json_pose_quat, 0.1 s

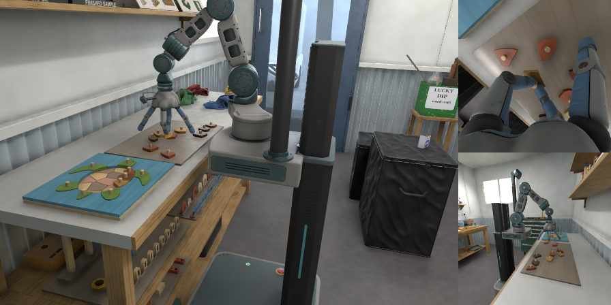R 424 -78 891, 0 -1 -100, 26 -97 1, 5, tips 0 -12 155, 107 0 152, 0 12 156, -102 0 154. Base. Camera -183 1101 1309, 26 -89 -36, -96 -29 3
{"arm": {"position": [0.424, -0.078, 0.891], "rotation": [0.003, 0.992, 0.130, 0.000], "gripper": 0.005, "thumb": [0.000, -0.012, 0.155], "index": [0.107, 0.000, 0.152], "middle": [0.000, 0.012, 0.156], "ring": [-0.102, 0.000, 0.154]}, "base": [0.000, 0.000, 0.000]}

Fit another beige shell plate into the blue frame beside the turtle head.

{"arm": {"position": [0.431, -0.033, 0.891], "rotation": [-0.001, 0.961, 0.275, -0.001], "gripper": 0.000, "thumb": [0.000, 0.010, 0.141], "index": [0.106, 0.000, 0.153], "middle": [0.000, -0.022, 0.129], "ring": [-0.100, 0.000, 0.155]}}
